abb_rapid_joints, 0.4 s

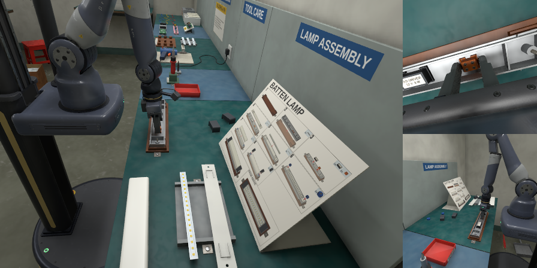R joints 7 40 131 16 3 -23, 315 -27 31, 10 0 -99, 0 -100 0, 33. Torso joints 536. Base. Camera 348 -779 527, 15 81 -57, 99 -12 9
MoveAbsJ [6.7,39.9,131.3,15.8,3.0,-22.8], vmax, fine, tool0;
g_MoveTo 33.0;
Set_torso [536.4];
Set_base [0.0,0.0,0.0];

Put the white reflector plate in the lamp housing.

MoveAbsJ [6.7,35.5,131.4,4.8,7.2,-11.2], vmax, fine, tool0;
Set_base [0.1,0.1,0.0];
